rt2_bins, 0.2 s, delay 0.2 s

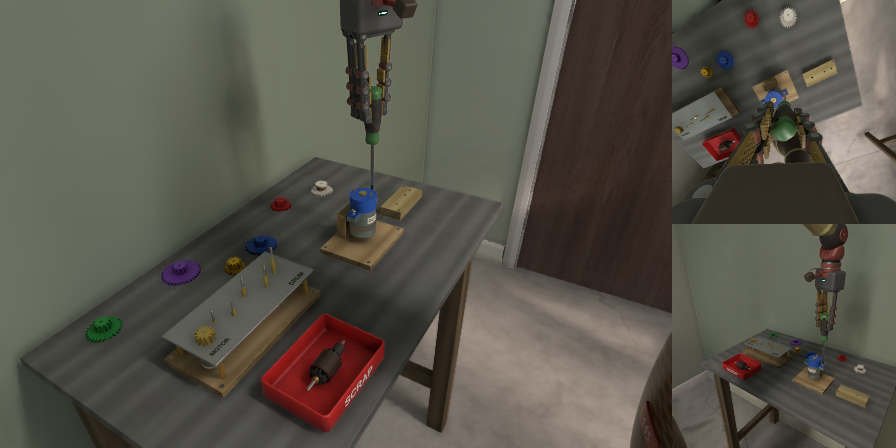R 620 -360 269, 0 1 -100, -62 -79 0, 32. Camera 440 419 550, 26 -80 -55, -96 -29 -3

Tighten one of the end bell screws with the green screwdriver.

0 127 128 129 128 128 213 254
